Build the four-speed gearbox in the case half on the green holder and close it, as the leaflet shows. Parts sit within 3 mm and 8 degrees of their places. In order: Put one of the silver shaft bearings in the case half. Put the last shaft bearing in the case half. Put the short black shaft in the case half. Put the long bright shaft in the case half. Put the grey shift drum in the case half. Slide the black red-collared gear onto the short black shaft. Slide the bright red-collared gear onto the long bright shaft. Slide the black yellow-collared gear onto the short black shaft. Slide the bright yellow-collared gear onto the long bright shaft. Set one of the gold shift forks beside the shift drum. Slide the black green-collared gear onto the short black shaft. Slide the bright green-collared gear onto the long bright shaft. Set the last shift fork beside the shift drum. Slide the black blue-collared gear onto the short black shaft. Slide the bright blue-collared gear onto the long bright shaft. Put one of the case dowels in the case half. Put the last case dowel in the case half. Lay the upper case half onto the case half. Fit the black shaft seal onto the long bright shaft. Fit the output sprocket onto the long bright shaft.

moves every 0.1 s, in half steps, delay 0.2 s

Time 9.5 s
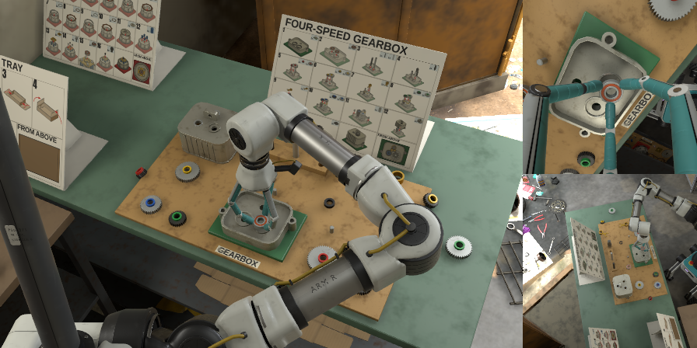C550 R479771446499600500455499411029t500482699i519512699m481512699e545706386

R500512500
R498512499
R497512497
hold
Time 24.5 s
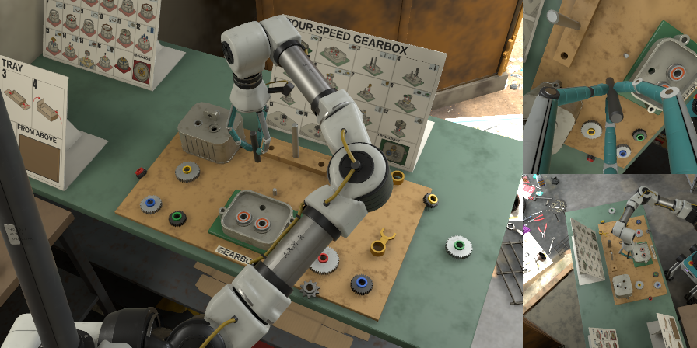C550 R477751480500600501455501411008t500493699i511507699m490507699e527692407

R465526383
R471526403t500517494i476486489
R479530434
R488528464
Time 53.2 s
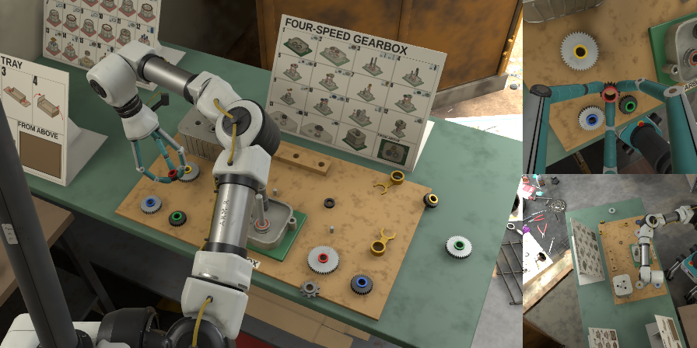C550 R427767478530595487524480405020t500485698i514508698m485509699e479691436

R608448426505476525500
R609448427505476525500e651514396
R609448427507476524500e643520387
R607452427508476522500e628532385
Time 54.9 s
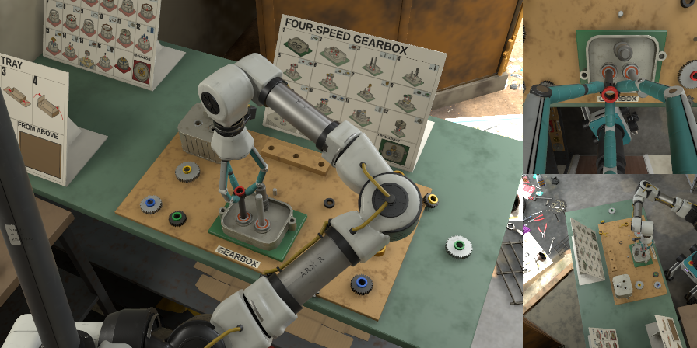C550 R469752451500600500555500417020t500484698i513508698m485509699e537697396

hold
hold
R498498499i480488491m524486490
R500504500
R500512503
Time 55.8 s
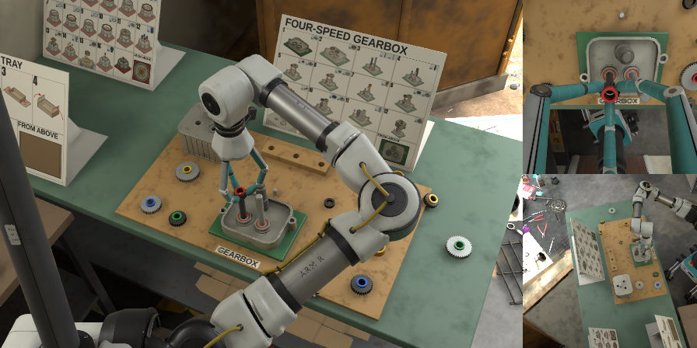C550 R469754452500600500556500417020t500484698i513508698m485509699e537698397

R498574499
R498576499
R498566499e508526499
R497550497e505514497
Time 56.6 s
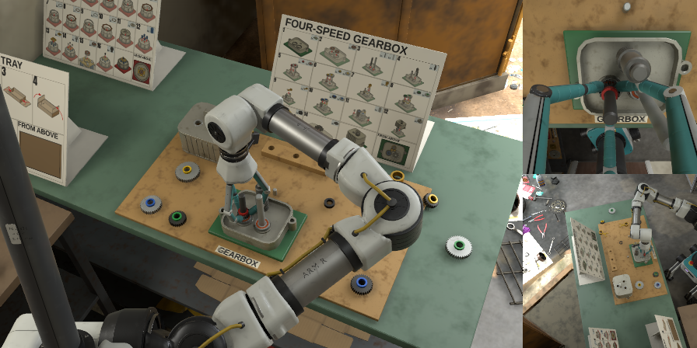C550 R469772452500600500556500417020t500484698i513508698m485509699e539705397

hold
hold
hold
R498496499t500508497i489494496m512492495
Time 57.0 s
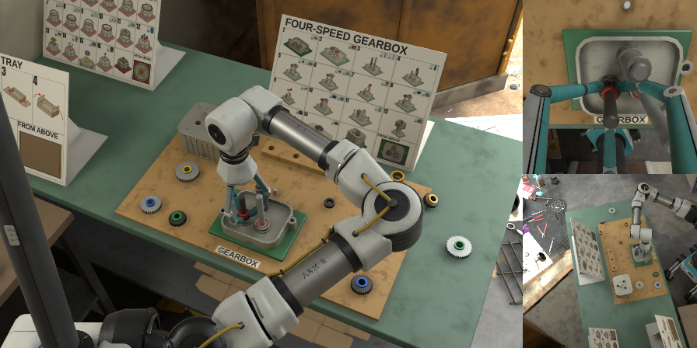C550 R469773451500600500555500417020t500484698i513508698m485509699e539705397

Rt500499500i500500501m500500501
R498494499i501500500m499500500
R498492499t500499500i501501500m499501500
R498480499t500499500i501501499m499501499
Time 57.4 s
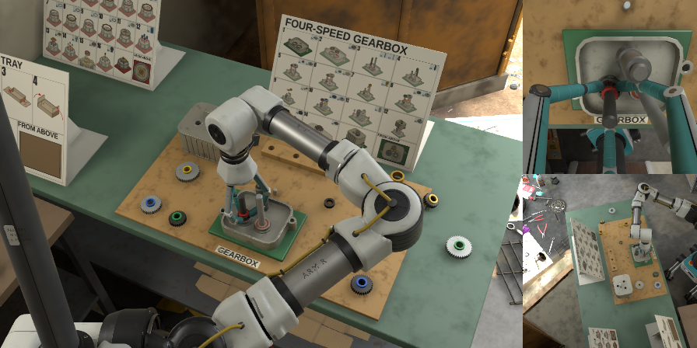C550 R469773452500600500556500417021t500483698i514508699m484509699e539705397

R497464497t500498500i502501500m498501500
R497434497t500491500i508504500m493504500
R497406497t500485501i513507501m488507501
R504384495t500482501i517509501m485509501
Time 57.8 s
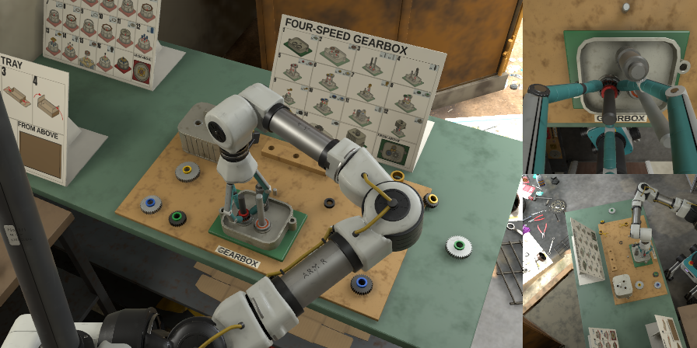C550 R469770452500600500555500417026t500481699i516510699m482510699e539704396

R512378489t500482500i517510500m484509500
R537394474500502500500t500488500e510476466
R563418458500506497500
R587454442498512499500i502501500
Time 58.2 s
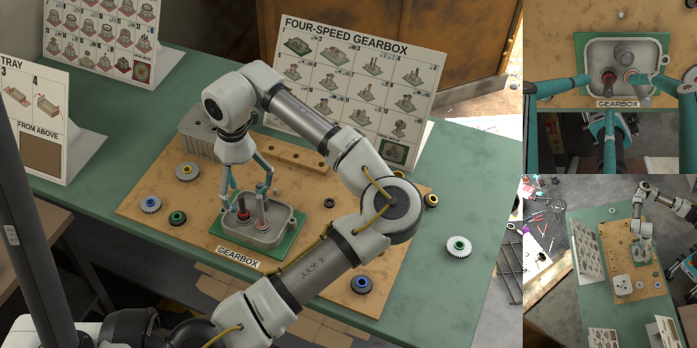C550 R470754451500600500555500417065t500461699i533519700m466519700e538699396

R600484435498514499500t500499500
R608510431500516500500
R608526431500516500500
R604540433498516499500
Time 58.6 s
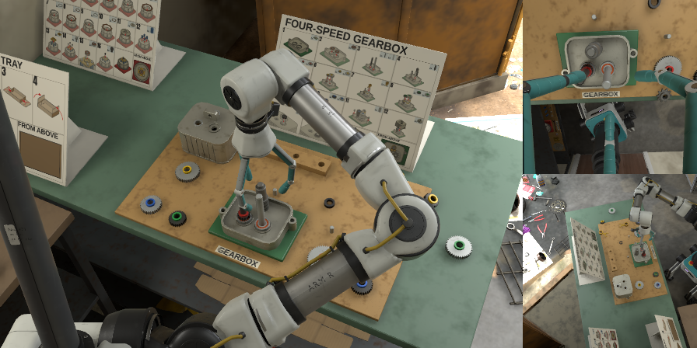C550 R483744444500600500551500414078t500455699i539523699m460523699e543700385

R600550435498516499500
R591566440498514499500
R580580447500510497500
R559594460500506497500
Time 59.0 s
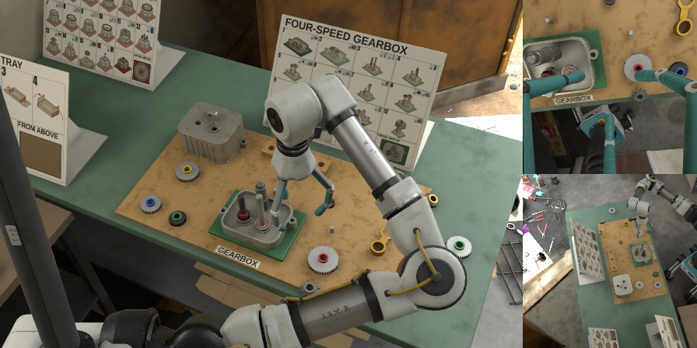C550 R501750433500600500543500410079t500454699i540523699m460523699e552713368

R537600474
R519590487
R508568494
R501540496
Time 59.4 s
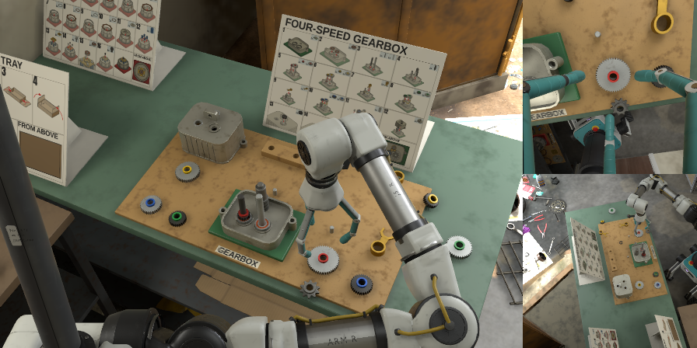C550 R512765426500600500539500408079t500454699i540523699m460523699e554724354

hold
hold
hold
hold
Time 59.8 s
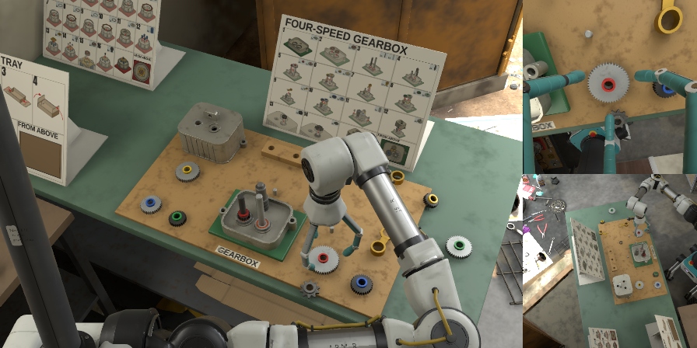C550 R514774425501600500539500408079t500454699i540523699m460523699e555727351

R496512499
R494528501
R494540501
R496542499
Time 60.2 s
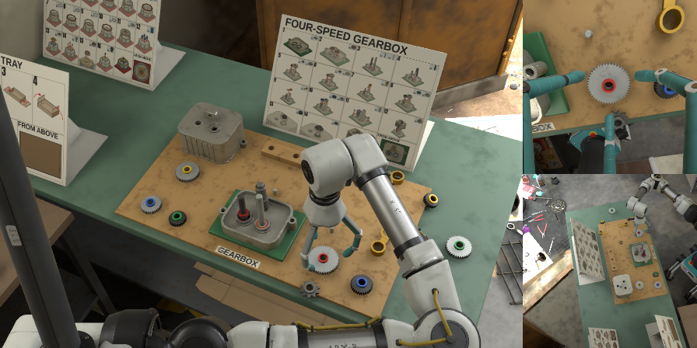C550 R514776425501600500539500408079t500454699i540523699m460523699e555727350

R497530497
hold
R498504499
hold
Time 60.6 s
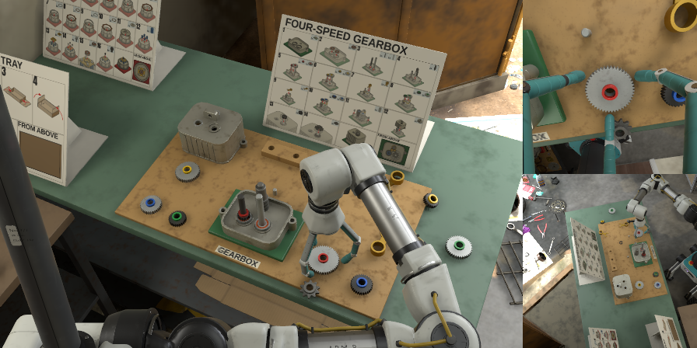C550 R513782425501600500539500408079t500454699i540523699m460523699e555728349

hold
hold
Rt500505500i496497500m504498500
hold
R497496497t500505500i496498500m504498500
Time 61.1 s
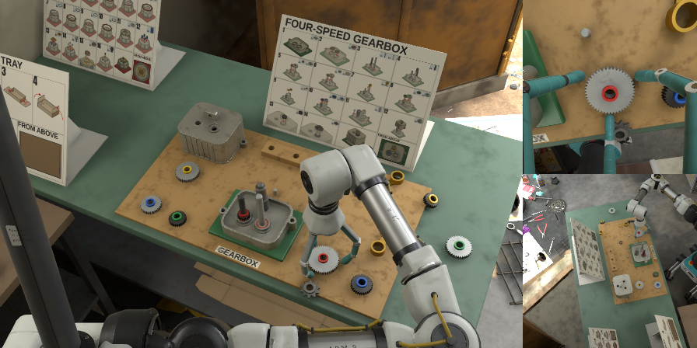C550 R513783425501600500539500408079t500454699i540523699m460523699e555728349

Rt500505500i496498500m504498500
Rt500505500i496498500m504498500
Rt500505500i496498500m504498500
Rt500499500i500500501m504498500
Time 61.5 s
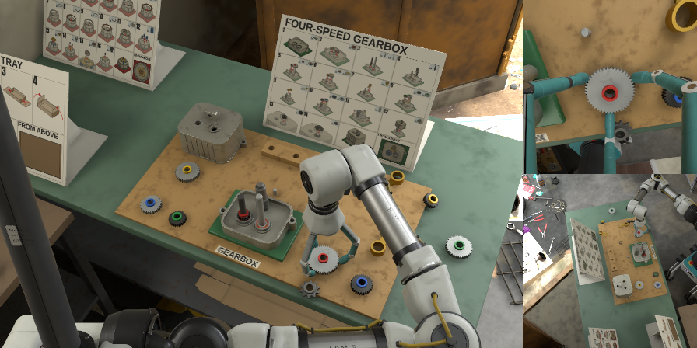C550 R513783425501600500539500408066t500461699i535520699m465520699e555728349

Rt500503499i496498499
Rt500511498i486492497m513493497
Rt500519496i477486494m521488495
R498488499t500521495i475485493m525486493
R498472499
R492446504i475484493
R482418509t500519496m524485493
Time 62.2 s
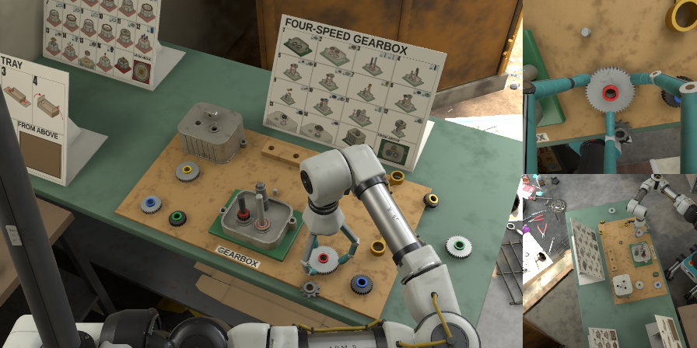C550 R513782425501600500539500408061t500463699i533520699m468519699e555728349

R469398516
R454388524500498500500e495450566
R441388531
R429392540500496500500
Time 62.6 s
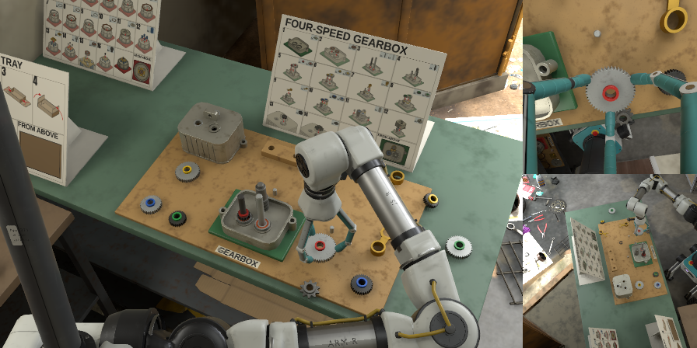C550 R510770427500600500539500408061t500464698i533520699m468519699e554725354

R421400546500494500500
R415408549500492500500
R411414551500492500500e460414583
R410420550500494500500e455412577
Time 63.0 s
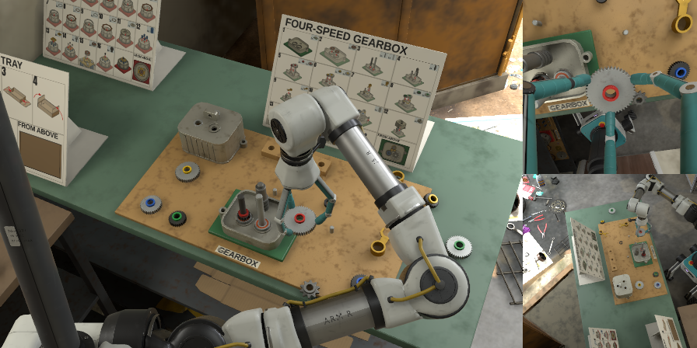C550 R501754433500600500541500409061t500464698i532520699m468519699e552714368

R415438547500496500500
R426468540
R446500531i476482493
R468524517502498501500
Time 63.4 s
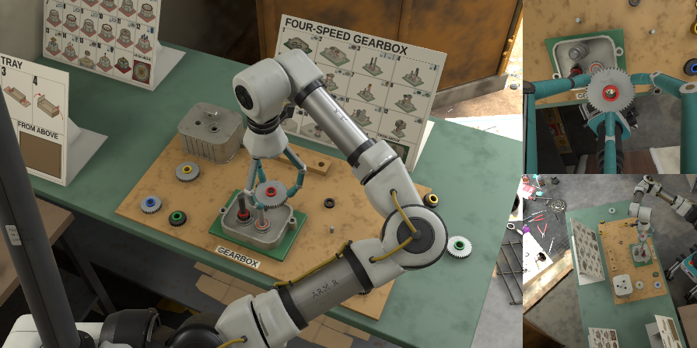C550 R486742442501600499544499410061t500464698i532520699m468519699e544700383

R484528507
R493518499
hold
hold
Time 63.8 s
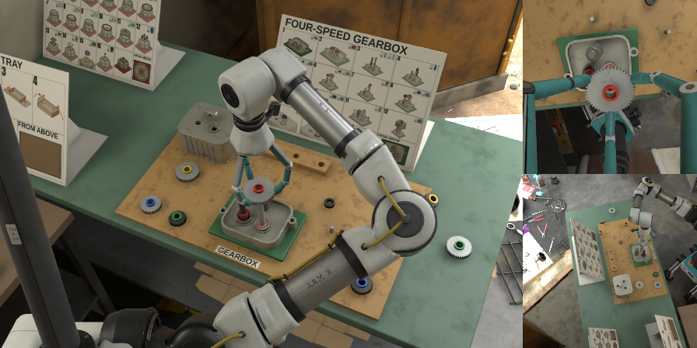C550 R480744446500600499545499411061t500464699i533519699m469519699e541698388

hold
R498504499
R498512499
R498518499
R498524499
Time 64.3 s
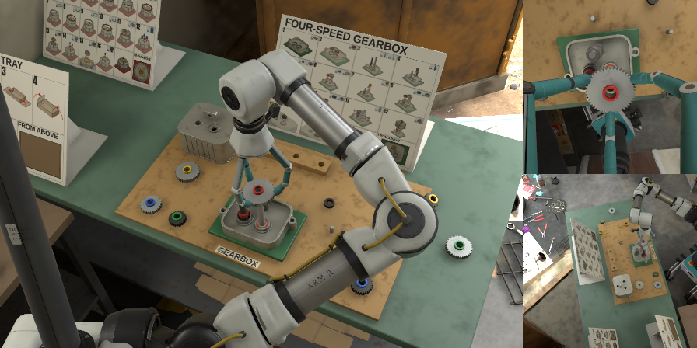C550 R479745446500600500545500411061t500464699i533519699m469519699e542699388

R498540499
R498558499e510520490
R498570499
R497574497
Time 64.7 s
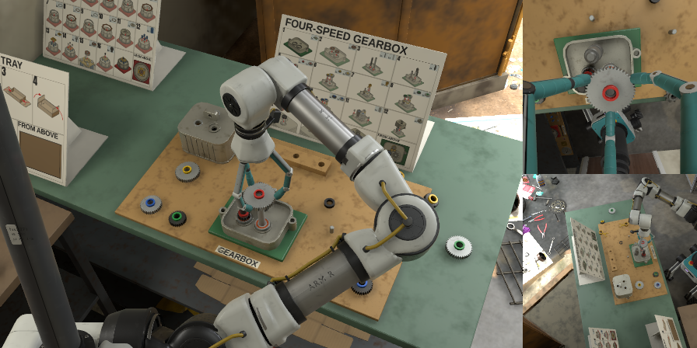C550 R480750446500600500545500411061t500464699i533519699m469519699e542701388

R498578496
R500576497
R500560497
R497542497
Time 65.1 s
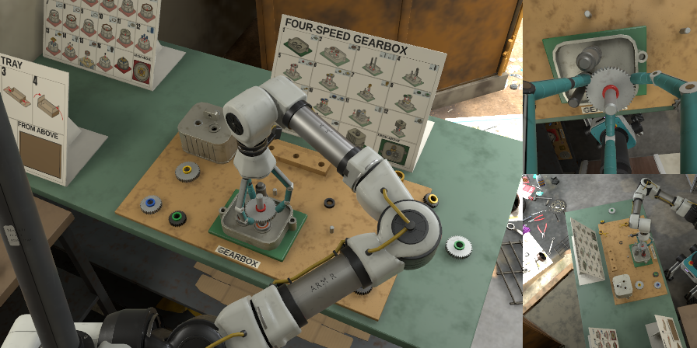C550 R480763446500600500545500411061t500464699i533519699m469519699e544705387

R497522497
Ri475483492m523484493
hold
hold
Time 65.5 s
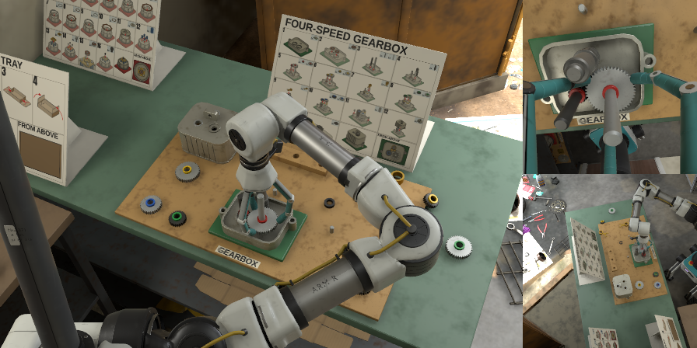C550 R480772446500600500545500411061t500464699i533519699m469519699e545708387

hold
R498496499t500509498i487491497m512492497
Rt500501500i500500501m501500500
R498494499t500499500i501500500m499501500
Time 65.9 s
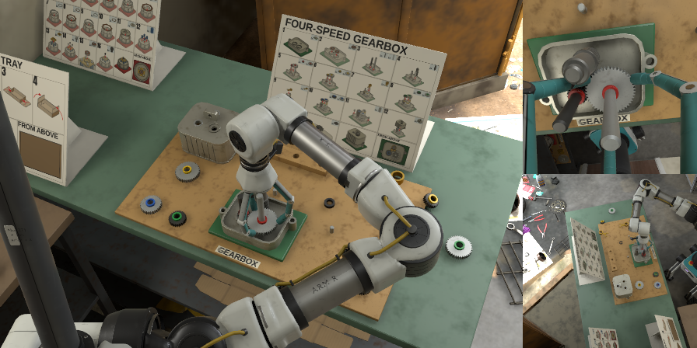C550 R480773446500600500545500411061t500464699i533519699m468518699e545709386

R498492499t500499500i502501500m499501500
R497480497t500498500m499501500
R497462497t500498500i502501500m498501500
R497432497t500496500i503502500m496502500
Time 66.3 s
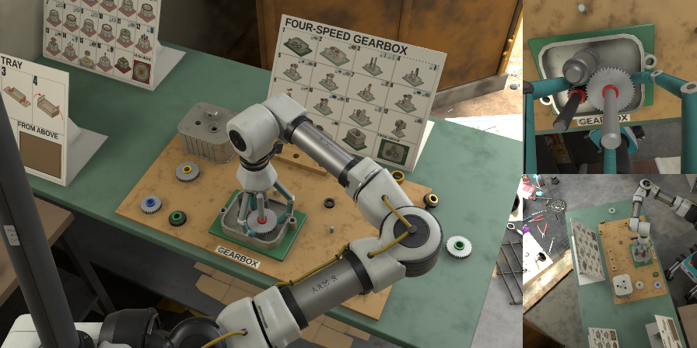C550 R480772446500600500545500411066t500461699i535520700m466520699e545709386

R498406499i503501500
R501384498t500497501e487460503
R508374499e486454501
R532384503500498500500
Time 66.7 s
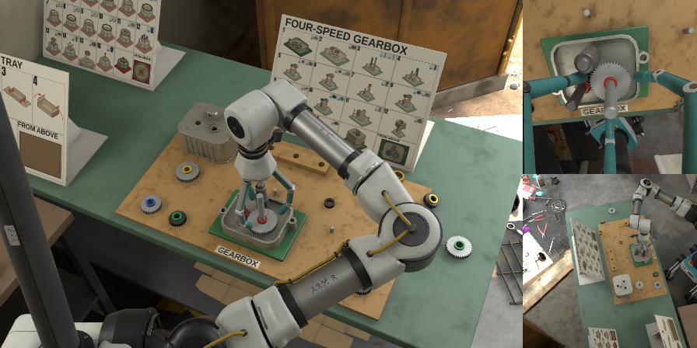C550 R480761446500600500545500411073t500457699i538522699m463522699e544706387

R560408506502494501500
R592446511503488505500
R615480514505482509500
R628510515507478511500
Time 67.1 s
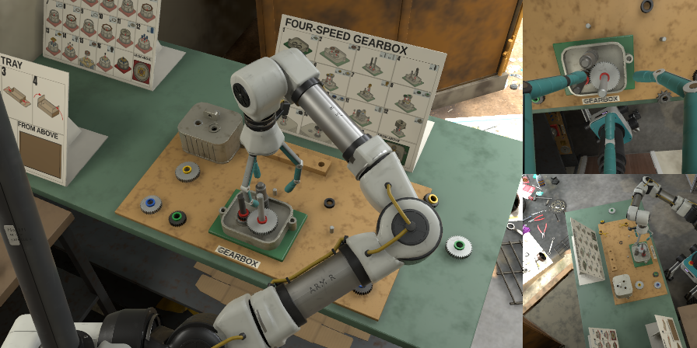C550 R486744447499600501547501412074t500456700i538522699m463522699e543700386

R629528516508476512500
R628536515510476510500
R628540515510478510500
R627542516511478512500
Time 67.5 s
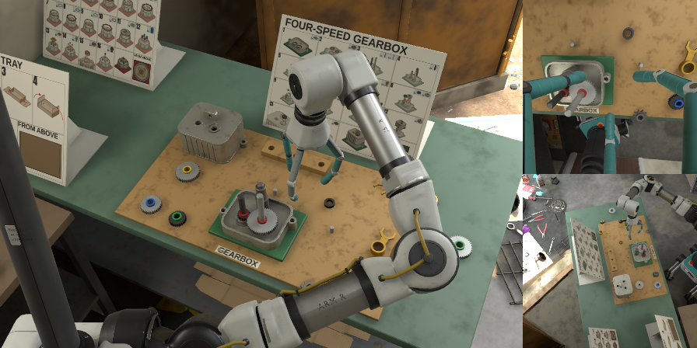C550 R506745451491600504557508418074t500456700i538522699m463522699e549708376

R627542516512478510500
R628542515512476510500
R628544515512476510500e508520475
R625544515512476510500e506514487
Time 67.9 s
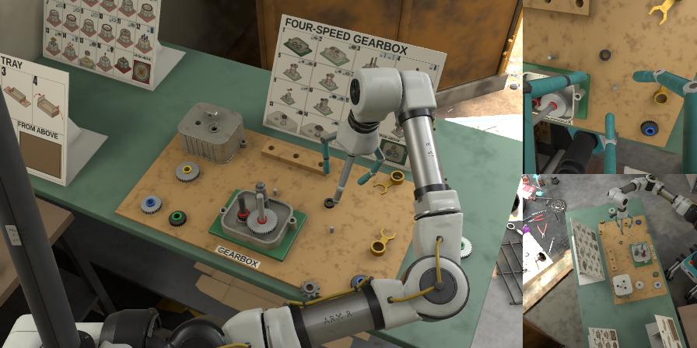C550 R525751454484599507565516426074t500456700i538522699m463522699e552715368

R625544515514478509500e503510497
R625542515515478507500e501506511
R627542516515478507500e497502526
R627542516515478507500e493496541
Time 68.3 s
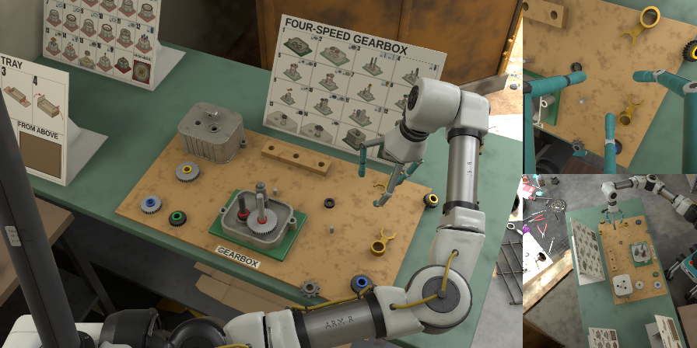C550 R548760458475596511574526438074t500456700i538522699m463522699e553718365

R625542515515478507500e487492559
R622542515513482506500
R611540513512486505500
R580540509
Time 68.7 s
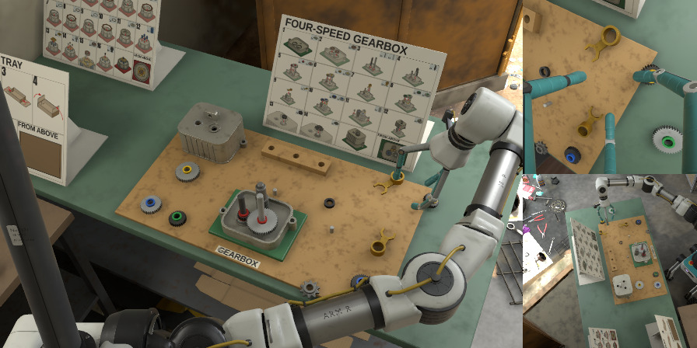C550 R569767461468594515579535450074t500456700i538522699m463522699e552718370

R547538505
R520526501503498497500
R505512497
hold
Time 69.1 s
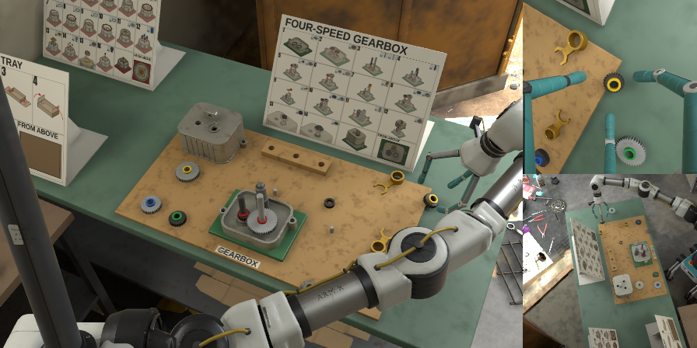C550 R582775463465592517581539455074t500456700i538522699m463522699e548718382

hold
hold
Rt500503500i497499500m502499500
Rt500509500i493496500m507496500
Rt500512500i490494500m510494500
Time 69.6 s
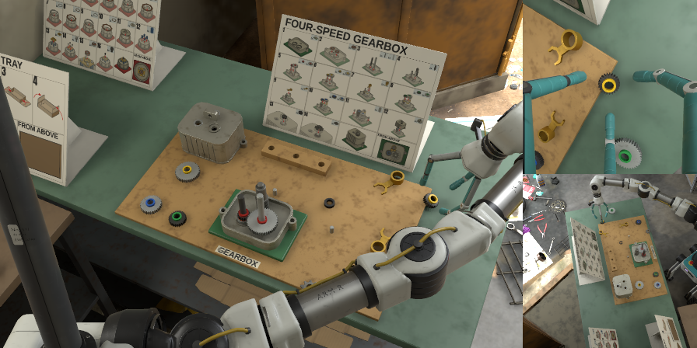C550 R583776463466592517581538456074t500456700i538522699m463522699e548719383

Rt500511500i490494500m510494500
Rt500505499i494496499m506496499
Rt500502500i499500500m501499500
R493498496t500503500i497498500m503498500
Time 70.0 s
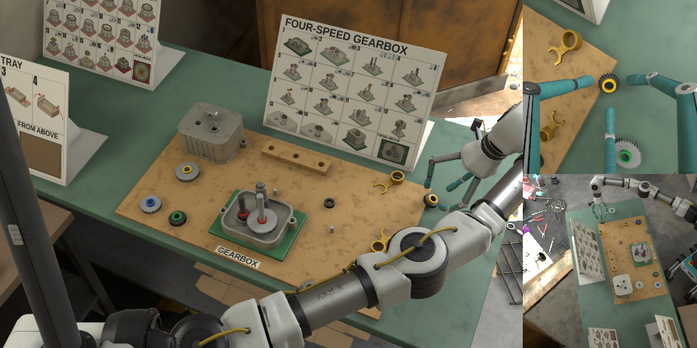C550 R583776464466592517581538456049t500469700i527515700m473516699e548719383

R488510498t500509498i489494498m510494498
R482524500498500499500t500502500i497498500m503499500
R477536502t500498501i502502501m498501501
R479538503
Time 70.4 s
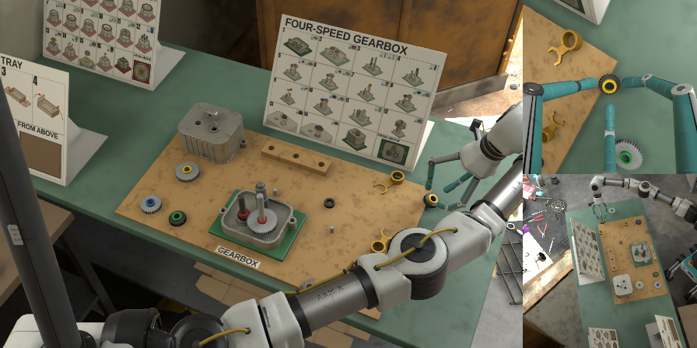C550 R583777464466592517581538456034t500476698i520511698m480511698e548719382

R484526500t500498500
R488514498m499501500
hold
hold
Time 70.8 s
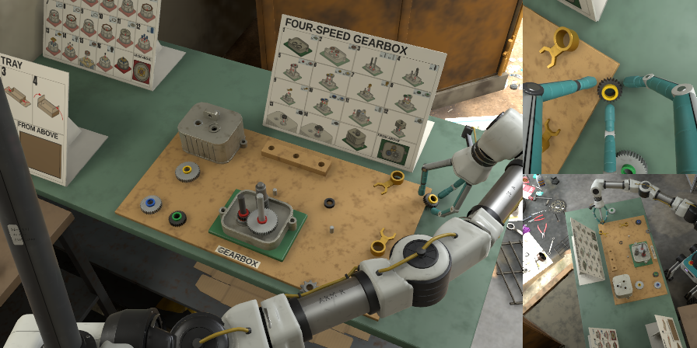C550 R580783464466593516582537456044t500472700i524515700m476514700e549721380

hold
R497496497t500505500i495497500m504497500
hold
R497496497i495497500m504497500
Rt500504500i495497500m505498500
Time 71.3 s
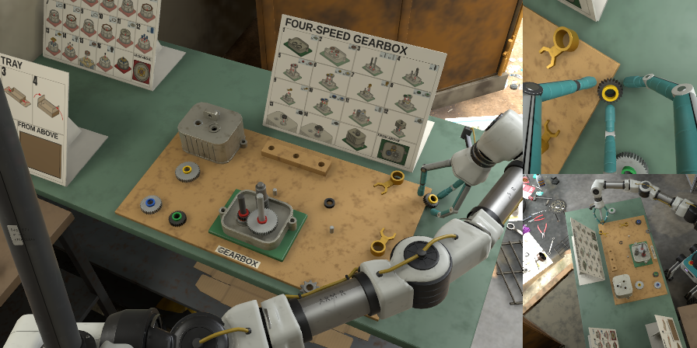C550 R580783465466593517582537456044t500472699i524514700m475514700e549722380

Rt500504500i495497500m505498500
Rt500504500i499499500m505498500
Rt500503499i494496498m506497498
Rt500511496i485491494m515491494
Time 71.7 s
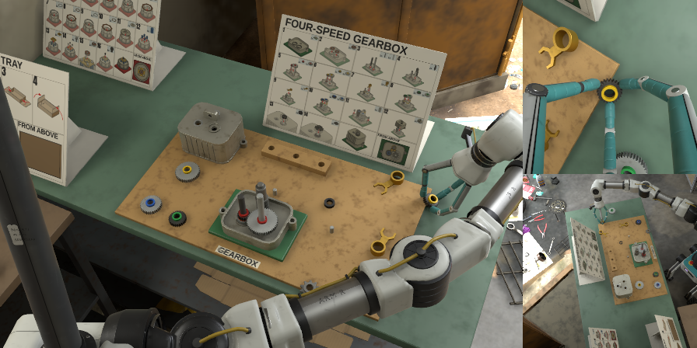C550 R580783465466593517581538456031t500478699i518511700m481511700e549722380

Rt500516494i477487490m521487491
Rt500513496i482490493m516490494
R494486498
R493470496m517490494
